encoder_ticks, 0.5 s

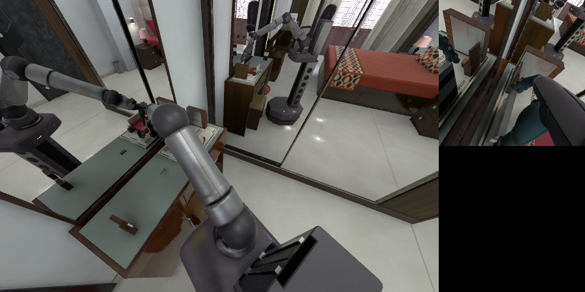R joints -3 53 -7 63 -33 41 93, 764 -77 166, 24 13 -96, 40 -91 -2, 96, tips 15 -10 123, 23 106 124, 6 106 125, -10 41 62, -21 40 56. Torso joints 669. Base. Head -38 48. Camera 6 106 775, 53 -41 -75, -61 -79 0
2012,2651,1966,2765,1670,2514,3103,96,15,-10,123,23,106,124,6,106,125,-10,41,62,-21,40,56,669,0,0,2048,1620,2598

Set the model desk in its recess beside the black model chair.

1962,2564,1948,2858,1656,2533,3125,72,15,5,124,24,90,125,6,92,125,-10,41,66,-21,39,60,669,0,0,2048,1621,2597
